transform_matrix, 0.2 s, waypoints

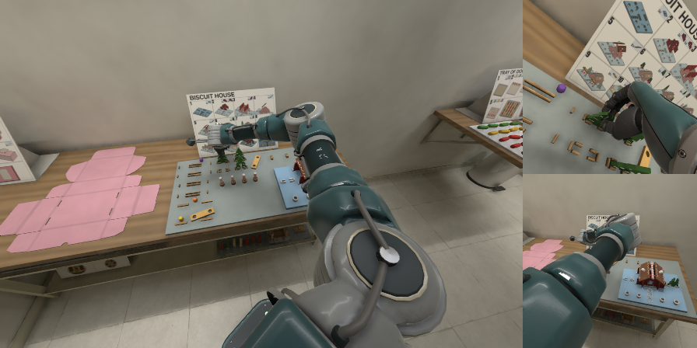R 695 -339 68, 7 -4 -100, 84 -54 8, 8, tips 15 33 124, 24 56 125, 6 56 125, -10 40 66, -22 39 59. Base. Head -43 49. Camera 112 -58 632, 48 -45 -75, -68 -73 0
matrix: 0.539 0.839 0.071 0.695 0.842 -0.538 -0.040 -0.339 0.005 0.081 -0.997 0.068; gripper: 0.008; thumb: 0.015 0.033 0.124; index: 0.024 0.056 0.125; middle: 0.006 0.056 0.125; ring: -0.010 0.040 0.066; little: -0.022 0.039 0.059
base: 0.000 0.000 0.000
head: -0.750 0.849

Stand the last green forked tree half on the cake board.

matrix: 0.540 0.838 0.074 0.695 0.842 -0.539 -0.042 -0.339 0.004 0.085 -0.996 0.068; gripper: 0.000; thumb: 0.016 0.042 0.123; index: 0.023 0.050 0.125; middle: 0.006 0.051 0.124; ring: -0.010 0.040 0.063; little: -0.021 0.039 0.056
base: 0.000 0.000 -0.001
head: -0.748 0.849
